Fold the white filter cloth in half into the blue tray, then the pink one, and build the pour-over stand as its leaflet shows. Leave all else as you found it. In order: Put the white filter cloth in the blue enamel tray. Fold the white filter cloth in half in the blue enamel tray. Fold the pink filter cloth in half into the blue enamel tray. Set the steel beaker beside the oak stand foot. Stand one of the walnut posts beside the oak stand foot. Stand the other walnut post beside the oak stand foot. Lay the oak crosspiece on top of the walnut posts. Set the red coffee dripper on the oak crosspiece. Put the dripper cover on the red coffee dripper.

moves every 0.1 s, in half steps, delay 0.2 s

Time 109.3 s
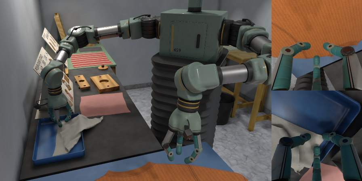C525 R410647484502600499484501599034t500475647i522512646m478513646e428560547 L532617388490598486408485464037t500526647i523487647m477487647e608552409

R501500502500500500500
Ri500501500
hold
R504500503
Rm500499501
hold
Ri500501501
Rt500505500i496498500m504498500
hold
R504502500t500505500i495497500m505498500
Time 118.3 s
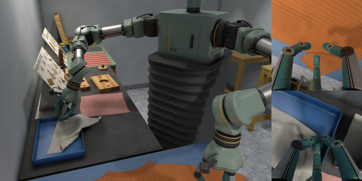C525 R412642484460588475481518596002t500493648i509506648m492506648e433563564 L550626363494599487405498532034t500525647i522488647m478488647e616552400

R524498438500488500500 B501500475
R525498435500488500500 B501500475
R526494434500488500500 B501499475
R526498434500488500500 B501500474
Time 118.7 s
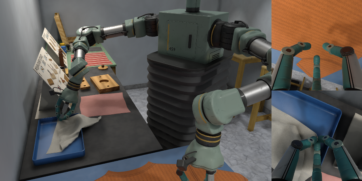C525 R411642484460588475481518596002t500493648i509506648m492506648e434564565 L538626364493599488408498538034t500525647i522488647m478488647e606552397

R527498436500486500500 B501500474
R529498435500486500500 B501500473
R530498432500486500500 B501500473
R527496431498488501500 B501500473
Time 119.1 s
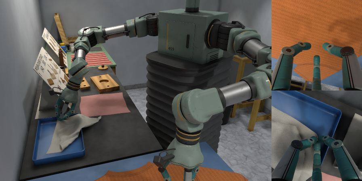C525 R411642484460588475480518596002t500493648i509506648m492506648e437565565 L526626367492599488411498545034t500525647i522488647m478488647e596552394

R527496431498486501500 B501500473
R529496431498486501500 B501499473
R529498431500486500500 B501500472
R528498429500486500500 B501500472
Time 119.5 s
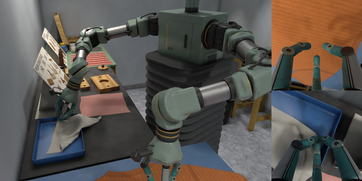C525 R411642484460588475480518596002t500493648i509506648m492506648e440566565 L513626370491599489414498551034t500525647i522488647m478488647e585552392

R528498429500486500500 B501500472
R528496429500486500500 B501499472
R529496431500488500500 B501500472
R530496432500488500500 B501500472
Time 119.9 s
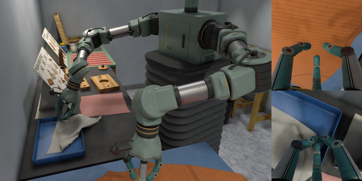C525 R411642484460588475480518596002t500493648i509506648m492506648e443567565 L500626375490599490418498558034t500525647i522488647m478488647e573552392

R529496431498486501500 B501500473
R529496431498486501500 B501500473
R527498431498486501500 B501500473
R528498433500486500500 B501500473
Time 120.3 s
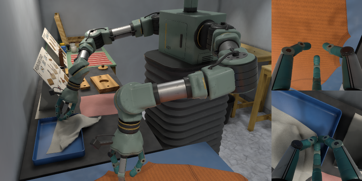C525 R411642484460588475480518596002t500493648i509506648m492506648e446567565 L488626380489599491423498564034t500525647i522488647m478488647e562552391

R528498433500486500500 B501499473
R528496433500488500500 B501500473
R526496434500488500500 B501500474
R527496436500488500500 B501500474
